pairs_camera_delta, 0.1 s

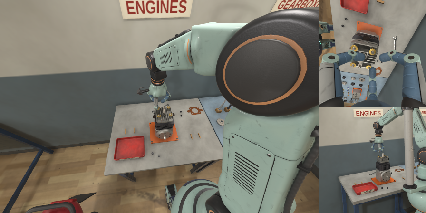R -10 -16 606, -1 64 77, 17 -75 63, 36, tips 0 -28 133, 22 12 133, -23 13 133. Base. Head -8 50. Camera 744, 0 -64 -77

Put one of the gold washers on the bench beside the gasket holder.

position x=+0 y=+5 z=+5 grip=-5 thumb thumb_x=+0 thumb_y=+1 thumb_z=+1 index index_x=-2 index_y=-2 index_z=-2 middle middle_x=+3 middle_y=-1 middle_z=-2 | base forward=+0 left=+0 turn_left=+0.0
